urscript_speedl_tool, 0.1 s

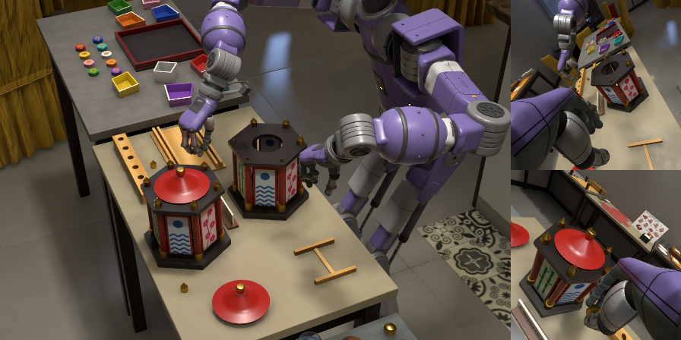R -162 1120 1529, 0 100 0, -73 0 -69, 10, tips 15 31 124, 24 55 126, 6 57 126, -10 43 57. L 124 1048 1289, 0 100 0, 69 0 -72, 32, tips 15 -23 125, 24 -70 126, 7 -70 126, -10 -40 66. Base. Camera 1270, -1 61 79, 100 2 0

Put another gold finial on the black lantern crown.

speedl(in_tool([0.182, -0.119, -0.062, 0.00, 0.00, 0.00]), a=5) # right
rq_move(255) # right
set_thumb([0.004, 0.013, -0.005]) # right
set_index([0.000, 0.000, 0.000]) # right
set_middle([0.000, 0.000, 0.000]) # right
set_ring([0.000, 0.000, 0.000]) # right
speedl(in_tool([0.000, 0.000, 0.000, 0.00, 0.00, 0.00]), a=5) # left
rq_move(170) # left
set_thumb([0.000, 0.000, 0.000]) # left
set_index([0.000, 0.000, 0.000]) # left
set_middle([0.000, 0.000, 0.000]) # left
set_ring([0.000, 0.000, 0.000]) # left
set_base([0.000, 0.000, 0.00])
